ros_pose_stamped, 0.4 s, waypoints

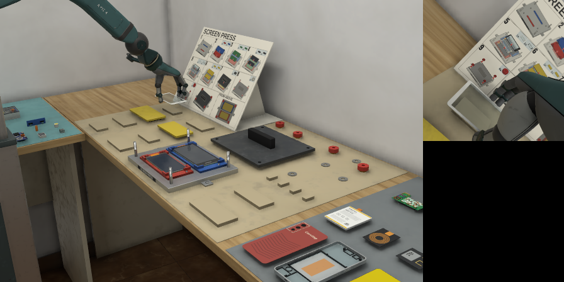R 91 -706 59, 0 -2 -100, 2 -100 2, 59, tips 16 9 125, 21 83 126, 4 83 126. Base. Camera -1477 80 568, 80 -48 -36, -53 -85 -3
pose: {position: {x: 0.0913, y: -0.7058, z: 0.0595}, orientation: {x: 1.000, y: 0.010, z: 0.001, w: 0.010}}
gripper: {position: 0.0588}
thumb: {thumb_x: 0.0155, thumb_y: 0.0095, thumb_z: 0.1245}
index: {index_x: 0.0210, index_y: 0.0832, index_z: 0.1256}
middle: {middle_x: 0.0042, middle_y: 0.0833, middle_z: 0.1257}
base: {forward: 0.0000, left: 0.0000, turn_left: 0.000}

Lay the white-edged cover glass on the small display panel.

pose: {position: {x: 0.0851, y: -0.6218, z: 0.0878}, orientation: {x: 1.000, y: 0.009, z: 0.000, w: 0.008}}
gripper: {position: 0.0441}
thumb: {thumb_x: 0.0155, thumb_y: 0.0142, thumb_z: 0.1244}
index: {index_x: 0.0209, index_y: 0.0804, index_z: 0.1256}
middle: {middle_x: 0.0042, middle_y: 0.0812, middle_z: 0.1256}
